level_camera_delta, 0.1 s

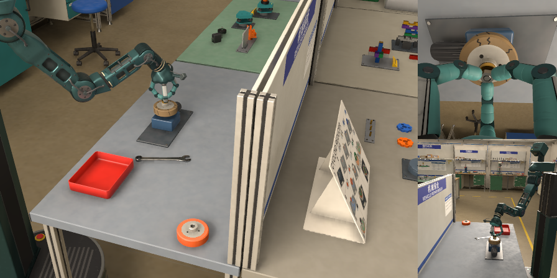R -164 927 1687, 6 100 4, -76 7 -64, 15, tips 0 -17 136, 13 8 137, -13 7 138. Base. Camera 1059, 1 55 83, 100 -2 0

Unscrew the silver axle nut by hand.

R500501500498475499485t500506497i493496495m507496494 B500500500
